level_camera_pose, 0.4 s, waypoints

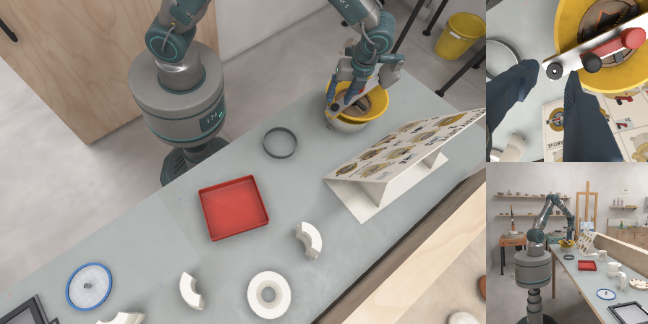R 324 743 594, 0 100 1, 100 0 -8, 38. Base. Camera 928, 0 90 45, 100 0 0
R581686399500600501600500492038 B500500500

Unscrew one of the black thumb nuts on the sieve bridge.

R580697397500600500600500490038
